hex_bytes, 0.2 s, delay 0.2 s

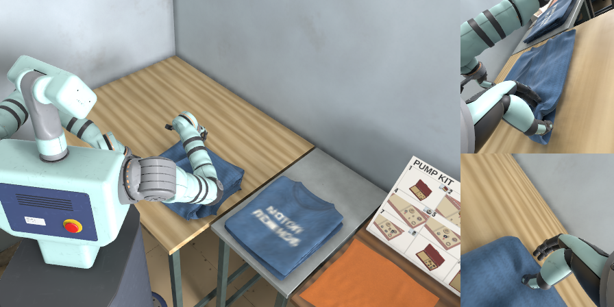R -78 1138 1234, 0 100 0, 51 0 86, 40, tips 12 14 104, 18 66 105, 4 66 105. L -268 1139 1036, 0 100 1, -96 0 -26, 39, tips 13 -14 104, 18 -65 105, 3 -65 105. Base. Camera 1174, 3 69 72, 100 -5 0

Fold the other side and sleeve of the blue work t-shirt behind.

7D981966383D7FA75569E8008008008008008008008008007EA8226978218037F366E800800800800800800800800800800800800
